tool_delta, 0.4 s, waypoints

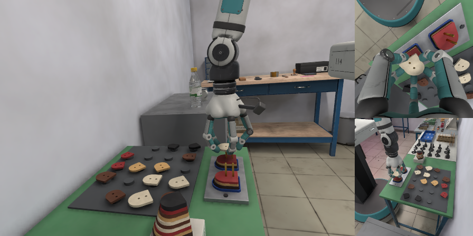R 117 236 544, 0 100 0, -97 0 23, 46, tips 0 -32 146, 30 -9 146, 18 25 146, -18 25 146, -29 -10 146. Base. Camera 303, -2 26 97, 100 9 0

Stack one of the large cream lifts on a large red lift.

R500500520500500500485t500508497i488502495m492492496r507491496l513502495 B500500500
